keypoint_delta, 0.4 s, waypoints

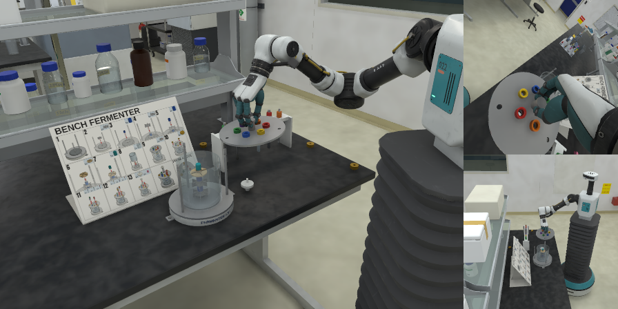R 43 456 1078, 2 100 1, -70 2 -71, 13, tips 15 32 124, 23 60 125, 5 61 125, -10 43 55, -22 42 51. Base. Camera 710, -2 46 89, 100 4 0

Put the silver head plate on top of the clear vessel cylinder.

R415492476473501477501497489t502525490i498488496m500486492r500500500l501500500 B500500500
